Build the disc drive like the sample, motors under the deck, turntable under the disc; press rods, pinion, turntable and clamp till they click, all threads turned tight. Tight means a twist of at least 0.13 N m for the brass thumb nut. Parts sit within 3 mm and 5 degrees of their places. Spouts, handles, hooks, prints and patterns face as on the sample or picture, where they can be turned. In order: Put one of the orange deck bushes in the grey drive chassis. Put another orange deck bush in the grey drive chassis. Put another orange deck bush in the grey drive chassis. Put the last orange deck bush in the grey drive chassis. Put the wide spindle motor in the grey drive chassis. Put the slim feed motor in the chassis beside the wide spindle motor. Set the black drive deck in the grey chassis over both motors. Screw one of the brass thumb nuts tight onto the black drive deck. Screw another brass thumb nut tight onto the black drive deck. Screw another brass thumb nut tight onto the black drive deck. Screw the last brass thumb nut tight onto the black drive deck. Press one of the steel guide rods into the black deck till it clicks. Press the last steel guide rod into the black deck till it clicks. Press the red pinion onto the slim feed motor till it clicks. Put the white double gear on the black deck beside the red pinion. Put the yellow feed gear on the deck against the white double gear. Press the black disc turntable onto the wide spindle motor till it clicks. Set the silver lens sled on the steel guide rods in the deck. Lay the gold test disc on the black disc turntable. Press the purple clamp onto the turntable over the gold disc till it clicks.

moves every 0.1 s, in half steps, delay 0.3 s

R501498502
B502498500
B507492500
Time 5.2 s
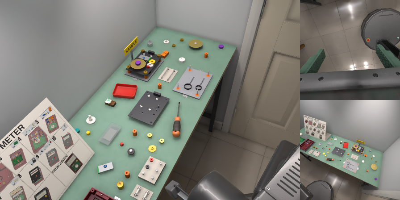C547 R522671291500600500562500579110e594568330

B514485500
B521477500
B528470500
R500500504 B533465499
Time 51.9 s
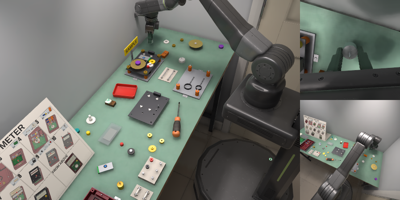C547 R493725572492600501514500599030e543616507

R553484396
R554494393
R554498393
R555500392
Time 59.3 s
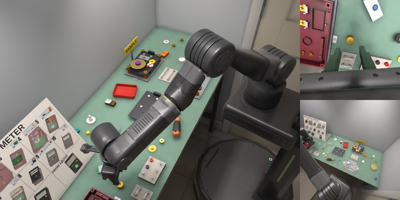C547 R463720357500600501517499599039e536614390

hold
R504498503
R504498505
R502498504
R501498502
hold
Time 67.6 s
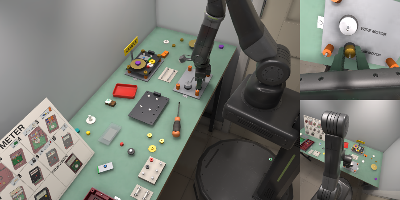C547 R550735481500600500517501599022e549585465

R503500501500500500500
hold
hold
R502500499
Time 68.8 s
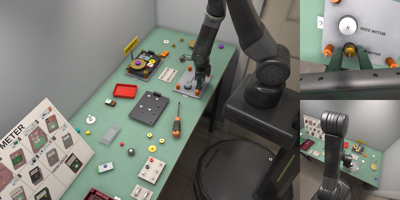C547 R550732481500600500518500598031e552583463

R440452486500510500500
R413470479500516500500
R396484476500518500493
R389494475500518500500
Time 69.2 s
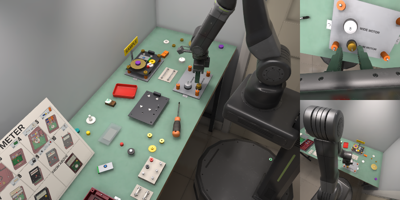C547 R544720480500600500521500598031e565574456

R391498474500520500500
R396500476498520501500
R403504477498518501500
R418506481500516500500
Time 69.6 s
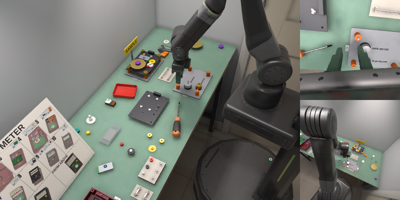C547 R520718474500600501535499594027e557578451

R438508485501514502500
R463510491499510503500
R480510496
hold
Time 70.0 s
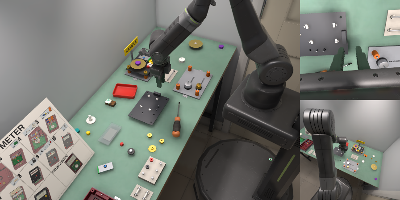C547 R501719470501600500547499588024e548583449

R500500500
hold
hold
hold
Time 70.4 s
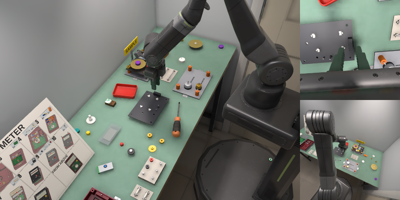C547 R498721470500600500549500587024e546585449

hold
R504498500
hold
R503498501
hold
R503498501
R503500501
R503510501
R503520501
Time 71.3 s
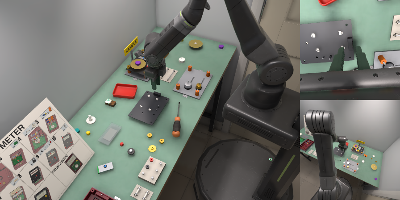C547 R499721470500600500549500587024e546585449

R503532501
R500540500
R500540500
R502536499
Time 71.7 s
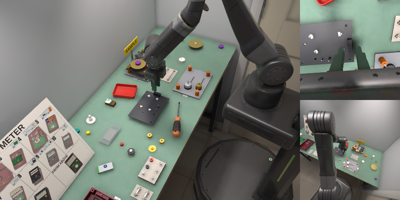C547 R499725470500600500549500587024e542587449

R504526500
R503516501
hold
hold
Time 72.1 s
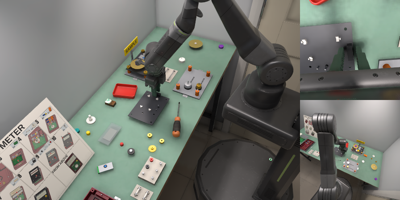C547 R499733470500600500549500587024e537592450

R502498499500500500476
hold
hold
hold
hold
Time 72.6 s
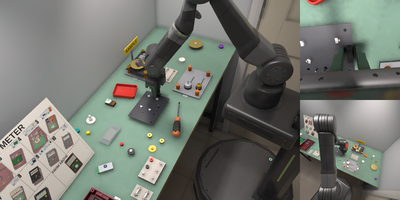C547 R499734470500600500549500587024e536593450

hold
R503484501
R506466504
R525446515
R543436531
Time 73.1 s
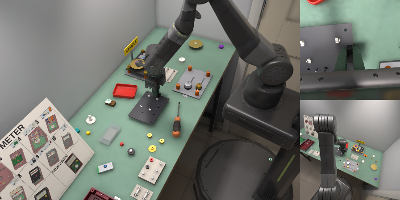C547 R498733470500600500549500587011e537593450

R569448549
R588466565
R598484571
R600494572
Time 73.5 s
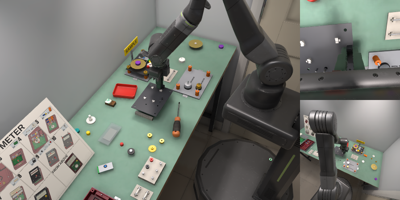C547 R507722476500600500549500587011e548583453

R600498572
R600500572
R598502571
R593502567
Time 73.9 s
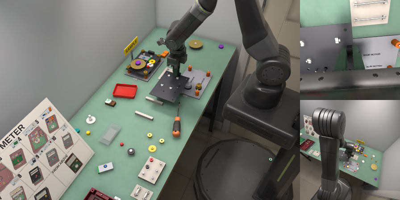C547 R529720492500600499549501587011e559578463

R578506558
R561508544
R540512528
R523512516
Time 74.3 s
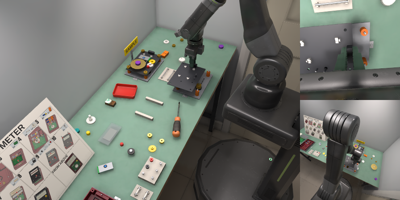C547 R548720506500600499549501587011e567577474

hold
hold
hold
hold
